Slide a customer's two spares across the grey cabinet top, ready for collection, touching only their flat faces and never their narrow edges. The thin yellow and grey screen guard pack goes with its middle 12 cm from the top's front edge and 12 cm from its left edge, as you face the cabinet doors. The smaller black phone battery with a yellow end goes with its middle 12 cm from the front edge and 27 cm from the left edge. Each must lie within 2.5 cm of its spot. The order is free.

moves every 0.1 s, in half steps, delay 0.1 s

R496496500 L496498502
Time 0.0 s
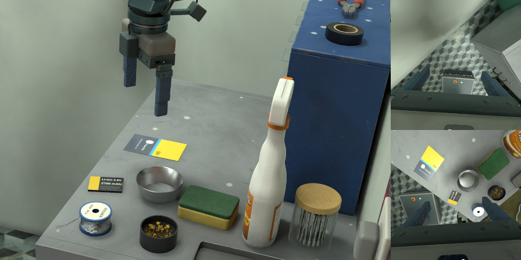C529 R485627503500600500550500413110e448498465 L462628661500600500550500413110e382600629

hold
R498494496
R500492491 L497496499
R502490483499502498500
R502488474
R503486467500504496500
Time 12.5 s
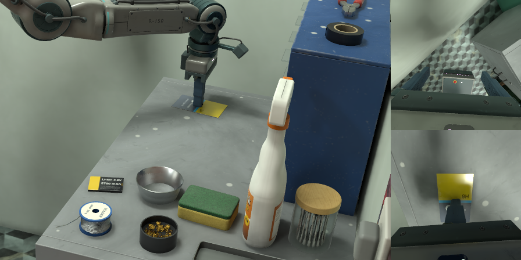C529 R513670585500600500473500404000e432605544 L462628661500600500550500413110e382600629

R460444428
R446448402 L494494497
R437458384
R435468376
R433476372
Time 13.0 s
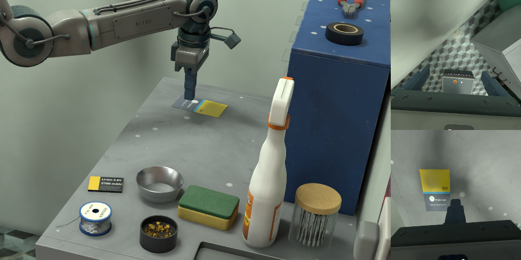C529 R506659571501600500473501404000e425615531 L462627661500600500550500413110e382600628

R433482372499498503500
R431486371
R431490371
R430494370
R432498369
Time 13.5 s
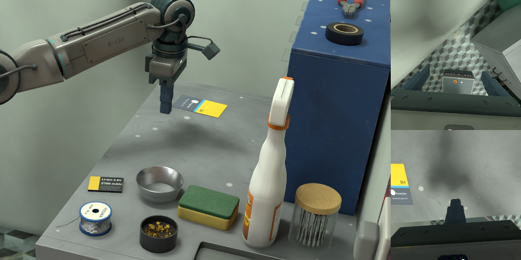C529 R493656546500600500474500404000e415623505 L462627661500600500550500413110e382600629

R432502371
R433504372
R432510373
R433514375
R438520386501500502500
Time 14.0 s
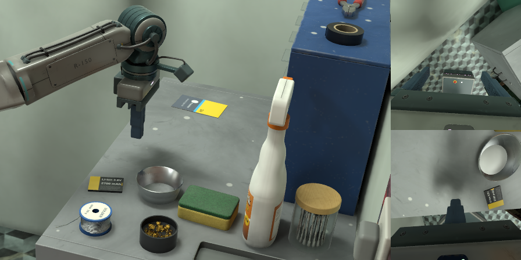C529 R480657520500600500474500404000e405618471 L462627661500600500550500413110e382600629

R445524400
R458526423
R469526444
R482518469
hold
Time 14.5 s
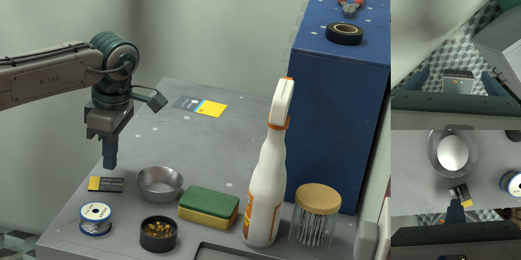C529 R471662500500600501474500404000e398604446 L462627661500600500550500413110e382600629

hold
hold
hold
R499502498
R502512495
R502520495
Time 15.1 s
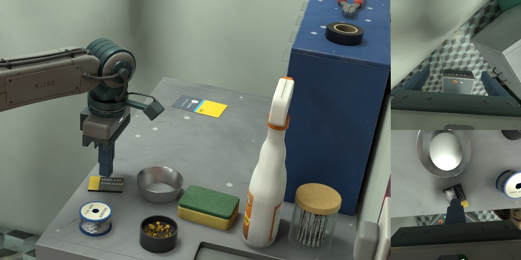C529 R470664498499600500474500404000e397603444 L462627661500600500550500413110e382600629

R502524495
R499522498
R497518499
R496512502
R498506501
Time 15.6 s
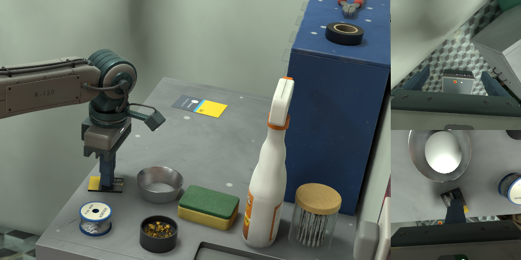C529 R470669497499600501474500404000e396605446 L462628661500600500550500413110e382600629

hold
hold
hold
R497506504
R496506509
R498506522
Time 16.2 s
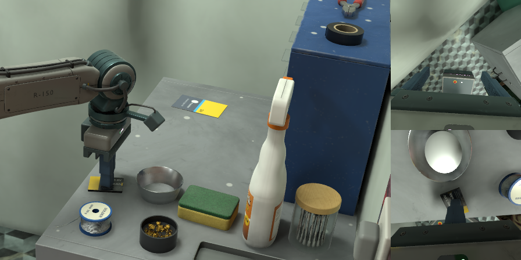C529 R470669497500600500474500403000e396606447 L462627661500600500550500413110e382600629

R504506534
R513506547
R524506560
R532506565
R538506568
